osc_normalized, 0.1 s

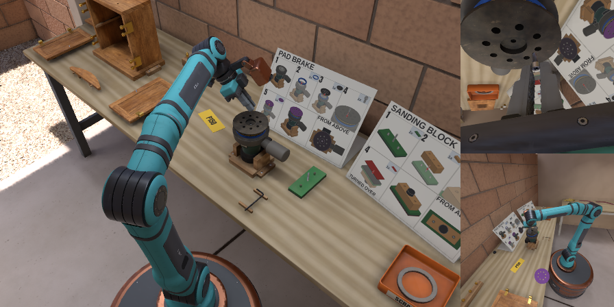R 524 47 243, 21 -53 -82, 93 37 0, 9. Base. Camera -327 -559 1084, 54 45 -71, 60 -80 -5

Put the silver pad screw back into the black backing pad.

[-0.006, -0.010, -0.007, 0.000, 0.000, 0.000, 1.00, 0.000, 0.000, 0.000]
